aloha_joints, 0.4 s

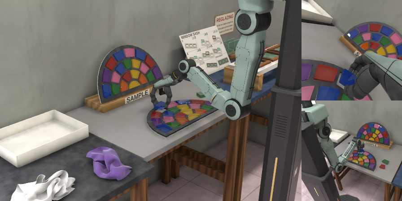R joints 17 -1 117 11 -78 -16, 555 -80 51, 5 0 -100, 100 1 5, 43, tips 20 25 148, 31 86 150, 9 86 150, -13 52 68. Torso joints 646. Base. Camera -467 1706 927, 48 -79 -39, -85 -52 1
[0.290, -0.009, 2.050, 0.197, -1.369, -0.273, 0.37, 0.020, 0.025, 0.148, 0.031, 0.086, 0.150, 0.009, 0.086, 0.150, -0.013, 0.052, 0.068, 0.646, 0.000, 0.000, 0.000]

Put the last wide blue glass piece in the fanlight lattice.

[0.287, -0.009, 2.010, 0.192, -1.349, -0.271, 0.24, 0.020, 0.038, 0.146, 0.030, 0.079, 0.149, 0.008, 0.079, 0.148, -0.013, 0.051, 0.068, 0.646, 0.000, 0.000, 0.000]
